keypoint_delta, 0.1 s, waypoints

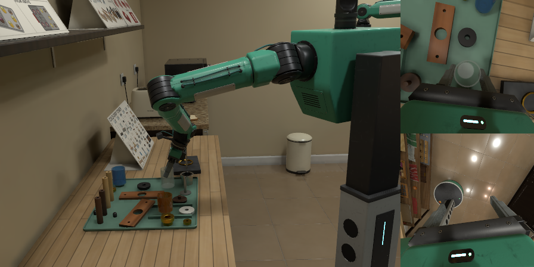R 754 207 1879, 0 100 0, 90 0 44, 110. L -163 632 1563, -42 91 0, 0 0 100, 57. Camera 1555, -1 29 96, 100 3 0

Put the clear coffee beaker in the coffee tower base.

R501500500499500500500500498 L500495499501500496501502510
